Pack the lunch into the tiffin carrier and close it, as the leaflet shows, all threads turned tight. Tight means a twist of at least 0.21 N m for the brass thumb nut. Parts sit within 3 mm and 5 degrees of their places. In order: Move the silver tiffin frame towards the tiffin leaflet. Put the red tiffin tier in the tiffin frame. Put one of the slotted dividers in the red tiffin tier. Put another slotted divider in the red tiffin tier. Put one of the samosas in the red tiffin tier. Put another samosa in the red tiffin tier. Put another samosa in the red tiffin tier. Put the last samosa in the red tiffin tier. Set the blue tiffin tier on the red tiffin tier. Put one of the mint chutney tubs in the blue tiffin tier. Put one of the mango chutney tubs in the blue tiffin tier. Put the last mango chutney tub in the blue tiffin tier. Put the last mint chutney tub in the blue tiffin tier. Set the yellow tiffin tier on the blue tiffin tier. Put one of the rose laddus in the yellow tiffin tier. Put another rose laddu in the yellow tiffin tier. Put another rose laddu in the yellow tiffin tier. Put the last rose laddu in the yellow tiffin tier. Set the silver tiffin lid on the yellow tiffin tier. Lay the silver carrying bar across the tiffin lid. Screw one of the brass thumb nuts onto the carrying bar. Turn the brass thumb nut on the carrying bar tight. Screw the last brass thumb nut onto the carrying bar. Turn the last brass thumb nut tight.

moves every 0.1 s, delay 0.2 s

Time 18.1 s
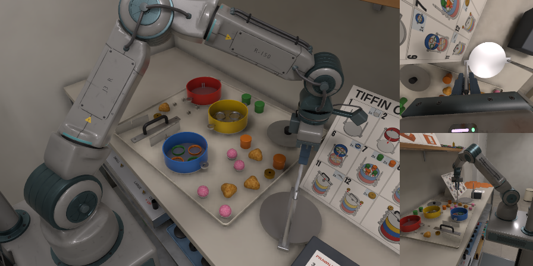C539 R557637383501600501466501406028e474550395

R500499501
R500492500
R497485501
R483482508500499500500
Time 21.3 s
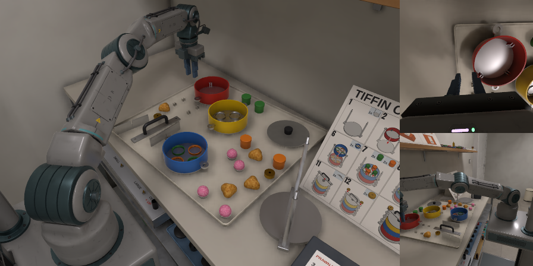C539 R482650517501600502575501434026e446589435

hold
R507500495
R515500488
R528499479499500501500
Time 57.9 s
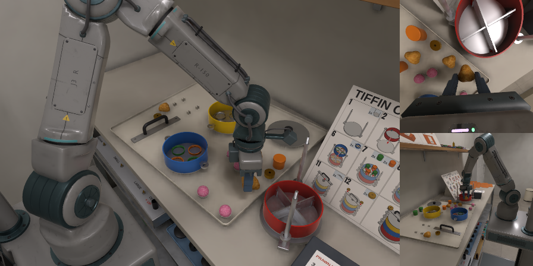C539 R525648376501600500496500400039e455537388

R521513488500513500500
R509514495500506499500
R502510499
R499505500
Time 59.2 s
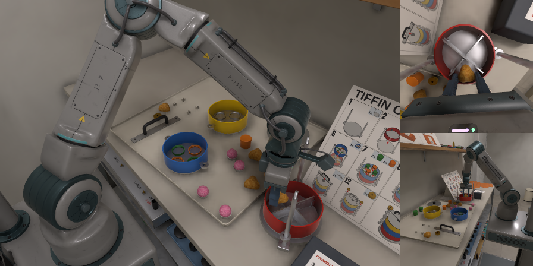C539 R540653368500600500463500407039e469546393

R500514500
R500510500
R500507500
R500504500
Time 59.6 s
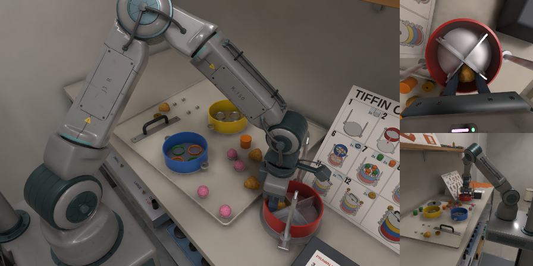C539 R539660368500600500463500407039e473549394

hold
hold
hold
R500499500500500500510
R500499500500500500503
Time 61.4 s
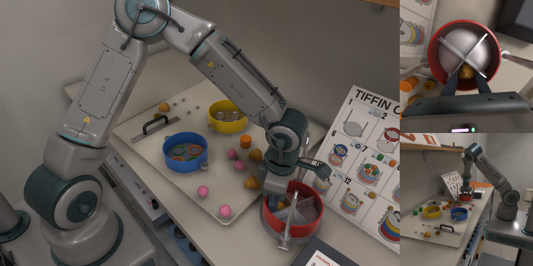C539 R539658368500600500463500407042e472549394

R499468507500499500500
R499460516500497500500
R498467535500492500500
R498482553500488501507e480498513
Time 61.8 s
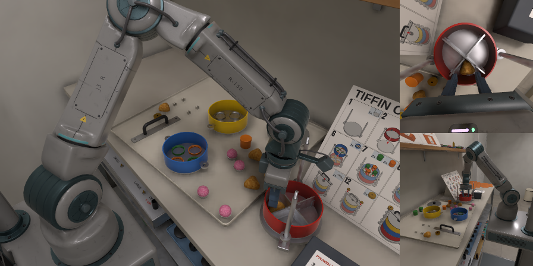C539 R539651369500600500463500407042e468546393

R497499562500486501500e487507520
R497511562500485500500e492512522
R497519559500486500500
R497524556500487500500
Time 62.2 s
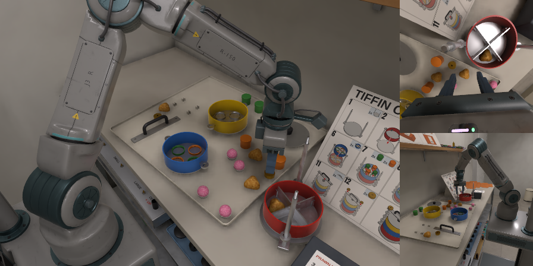C539 R538642389500600500478500402049e460544397

R498524546501490500500
R499519533501492500500
R499512520501495500500
R499507511
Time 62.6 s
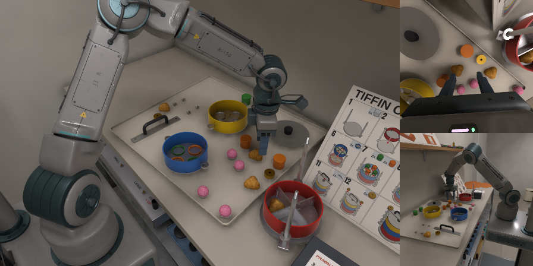C539 R536652413500600500497500400049e459551406

R500503505500499500500
hold
hold
hold
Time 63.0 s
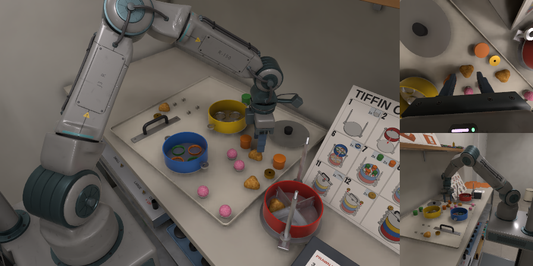C539 R536655419500600500502500400049e460554409

hold
R500507499
R500514499500500499500
R500521499
R499522499e505510507
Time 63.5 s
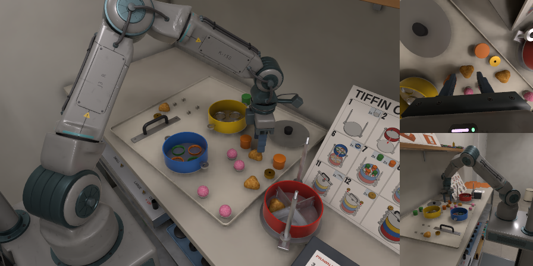C539 R536656419500600500502500400049e460554409

R500518499e504509506
R500511500e502505503
R500505500e501502501
Re500500501
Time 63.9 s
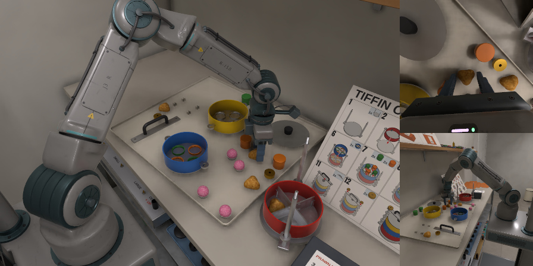C539 R536665419500600500502500400049e462558411

hold
R500500500501500500497
R500500500501500500496
hold
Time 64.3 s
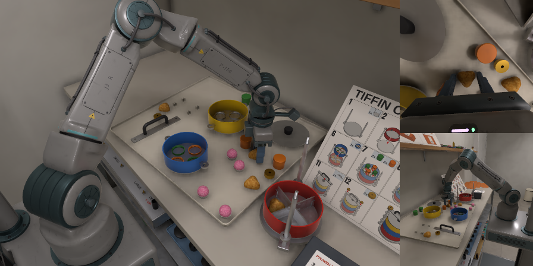C539 R536666419500600500502500400049e463559412

R500500500500500500497
hold
R500500500500500500497
hold
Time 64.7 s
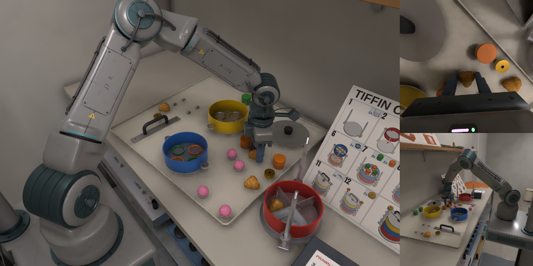C539 R536666419500600501502501400042e463558411

hold
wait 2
R500492499
R499484497500501500500
R497477485500504500500
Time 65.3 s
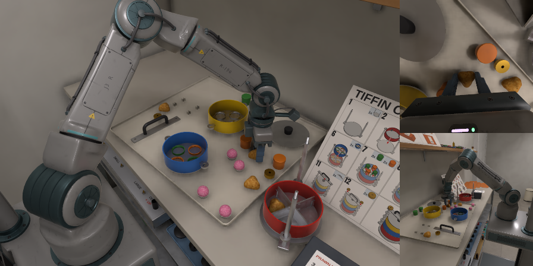C539 R536666419500600501502501400040e463558412

R495474471500507500500
R492475457500511500500
R490478447500514500500e490478480
R489480443500514500500
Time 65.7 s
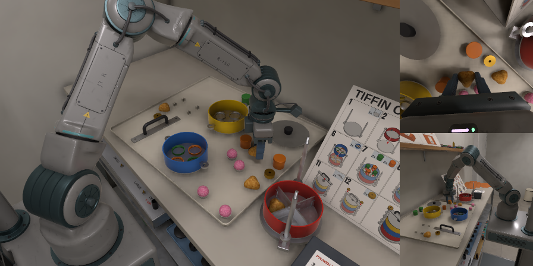C539 R535658412501600501497501400040e460552407

R491480443500514500500
R499481443499514500500
R510484445499512500500
R527489452500508501500e527505490
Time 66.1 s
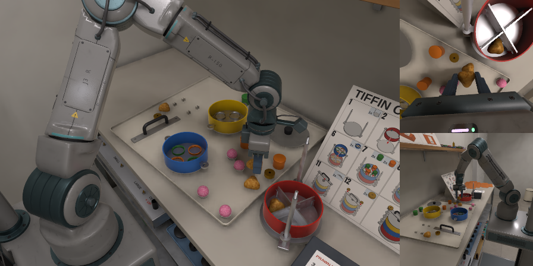C539 R531648389501600501476502403040e457542397

R542492460500505501500e539516495
R551497469499503500500
R550501476
R538508484
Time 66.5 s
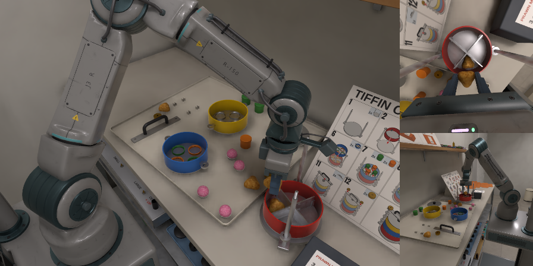C539 R542643368501600501463501407040e467544391

R524515491
R511515497
R503510499
R500505500
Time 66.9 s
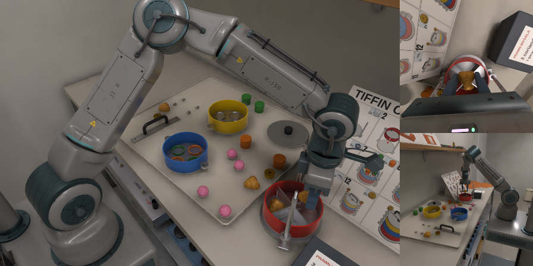C539 R558646360500600500462500407040e483552389

hold
hold
hold
R499506501
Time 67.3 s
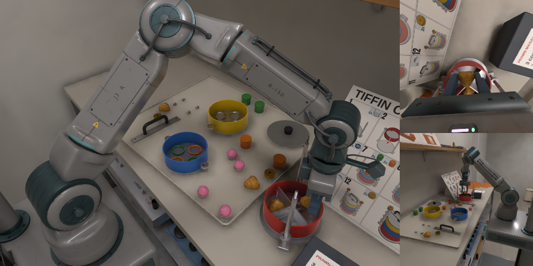C539 R559649360501600500462501407040e484554389

R499514501
R500520500500499501500
R500522500e509512504
R500519500500500500500
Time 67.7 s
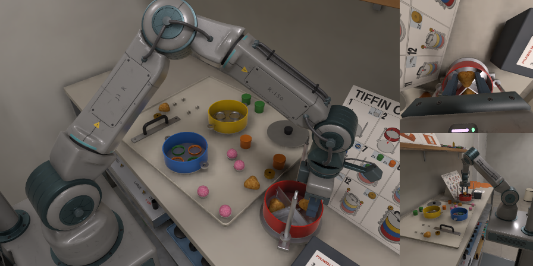C539 R559653360501600500462501407040e485555389

R500513500
R500509499
R500508500
R500505501
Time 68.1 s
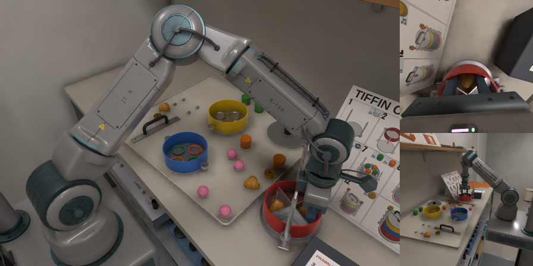C539 R559660360500600500463500407040e488559390

hold
hold
R500500500500500500503
hold
hold
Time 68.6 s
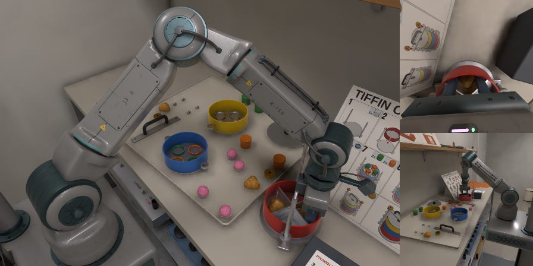C539 R559662360500600500463500407040e489560390

hold
R500499499
R500495499
R500492500
R500491500
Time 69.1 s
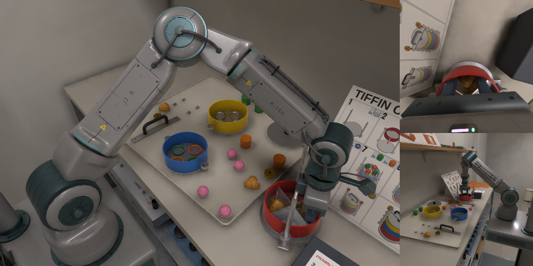C539 R559662360500600500463500407043e489560390

R500493500
hold
hold
hold
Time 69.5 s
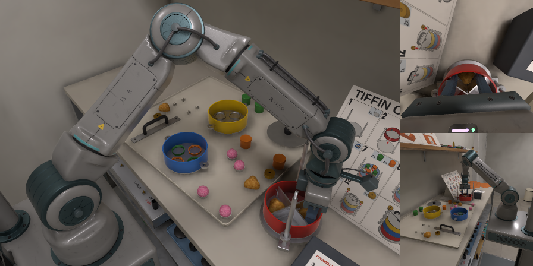C539 R559658360501600500463500407043e488558390

R500493500
R499484500
R495471502
R488464505e478481501
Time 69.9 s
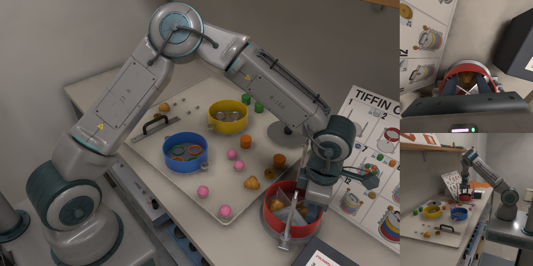C539 R559656360500600500463500407043e487558390

R471473513500501500500e468478507
R457488523500504501506
R454503533500509502500
R459513539500514503500
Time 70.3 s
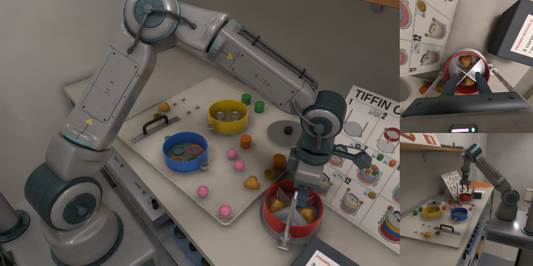C539 R550645364501600500462501408043e478550390

R467518543500518503500e474505525
R472519543500520503500e479510527
R478516536500517503500e485511523
R485512526500513502500
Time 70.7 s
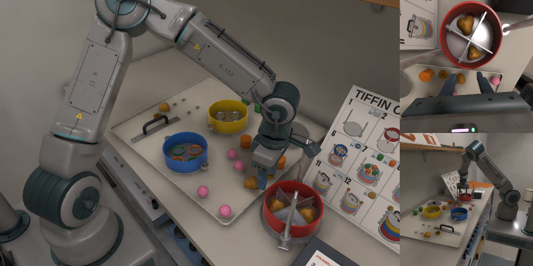C539 R534650381497600501442499419049e463546398

R491508516500508502500
R495505510500505501500
R498502504
hold
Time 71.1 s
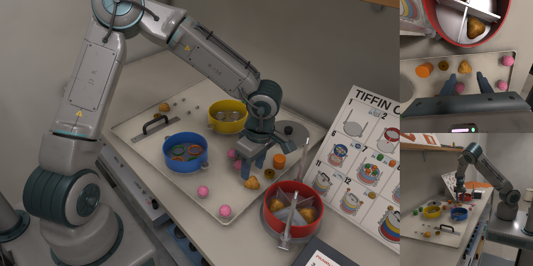C539 R527655391494600501429497430049e458550406

hold
R500500500
R500501500
R500507500
R501514500
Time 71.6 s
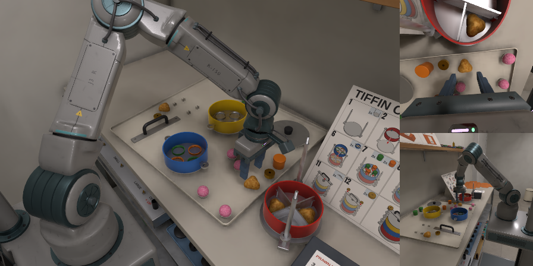C539 R527655392494600501428497431049e457550407

R501521500
R500523500
R500518499
R500511500
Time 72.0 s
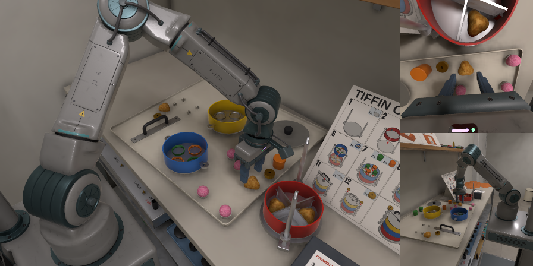C539 R527661392494600501428497431049e460553408

R500505500
hold
hold
R500500500500500500497
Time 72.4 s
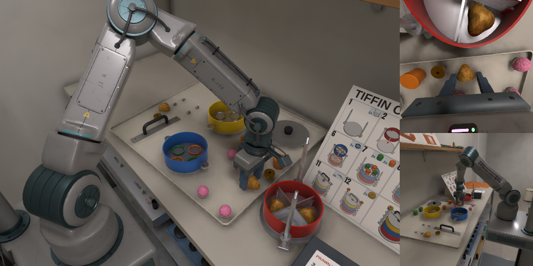C539 R527666392494600501428497431049e462555409

hold
R500500500500500501497
hold
R500500500500500500497
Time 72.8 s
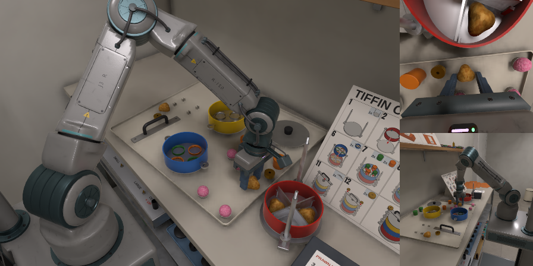C539 R527666392494600501428497431043e462555409

hold
hold
hold
R500492500
R499484498500502500497
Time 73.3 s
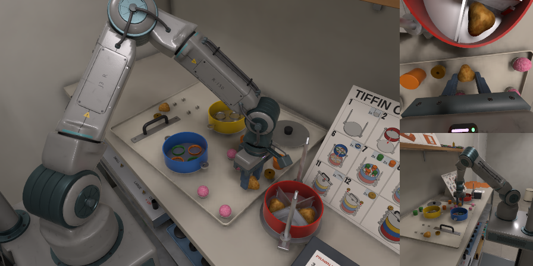C539 R527666392494600501428496431041e463555409

R496473491500509500496e486488495
R493467483500519499509
R496468477500528499497
R503475474500534500496
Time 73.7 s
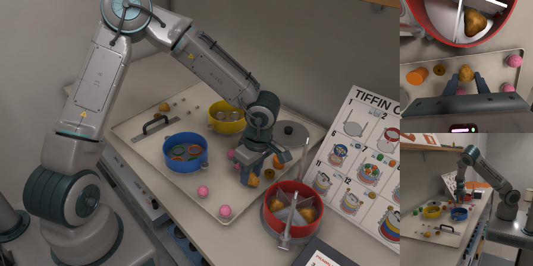C539 R527660390494600501424496435039e459552408

R517483476500537500509
R529489480499538500500e523517507
R541496484500537501497e535526509
R548501488500534500509
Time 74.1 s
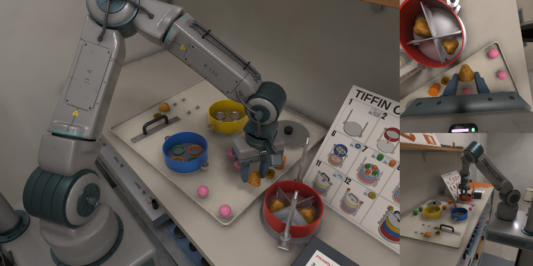C539 R529648380496600504403498477038e458549405

R544504492500527500500
R533504496501519500500
R521503498501512499500
R512502499500506499500
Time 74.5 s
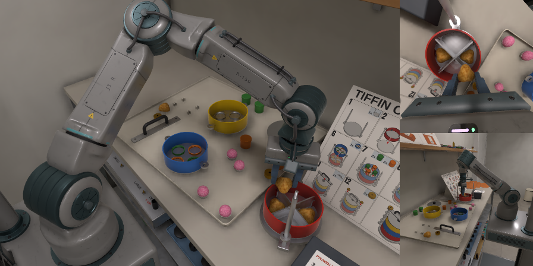C539 R547648375497600505404496526039e473561407

R505501500
R501500500500501500500
hold
R500500500
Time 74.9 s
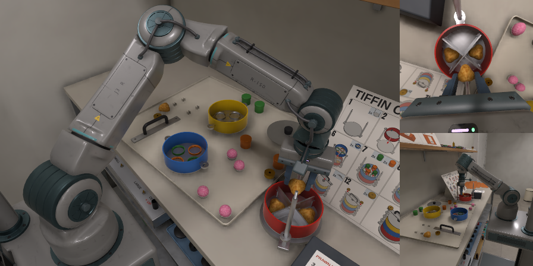C539 R553649374499600506407496537039e478564407

R500501500
R500507500
R500513500
R500519500
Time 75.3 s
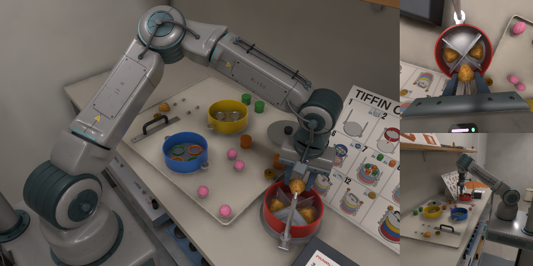C539 R553649374499600506408496538039e478564406

R499521500e505511505
R499518500
R500514500
R500510499
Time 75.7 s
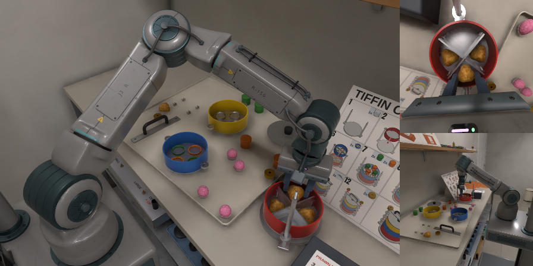C539 R553657374499600506408496538039e480568408

R500507499
R500504500
hold
hold
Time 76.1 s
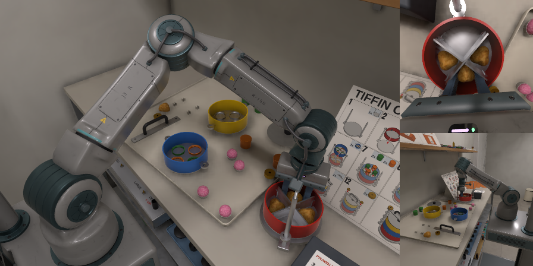C539 R553662374499600506408496538039e482570408

hold
R500500500500500500510
R500500500500500500505
hold
hold
